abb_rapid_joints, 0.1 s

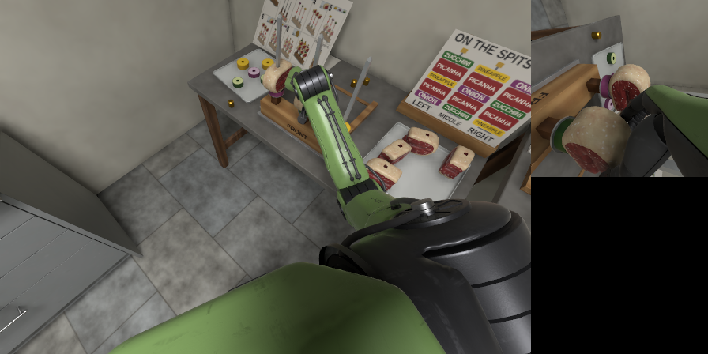R joints 22 23 99 -71 -42, 611 -390 212, 23 -73 -64, 92 39 -11, 63, tips 15 7 125, 21 85 126, 4 84 125, -12 83 122. Torso joints 696. Base. Camera 111 -27 714, 46 -20 -87, -40 -92 0
MoveAbsJ [22.3,23.1,98.8,-71.2,-41.8], vmax, fine, tool0;
g_MoveTo 62.5;
Set_thumb [15.3,6.7,124.7];
Set_index [21.5,84.5,126.2];
Set_middle [4.0,83.8,125.5];
Set_ring [-12.2,83.2,121.6];
Set_torso [695.6];
Set_base [0.0,0.0,0.0];

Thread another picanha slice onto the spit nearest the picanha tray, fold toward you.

g_MoveTo 70.8;
Set_thumb [14.9,3.0,124.7];
Set_index [21.4,89.5,125.7];
Set_middle [4.0,88.9,125.4];
Set_ring [-12.2,89.4,121.4];
Set_base [0.2,0.0,0.0];
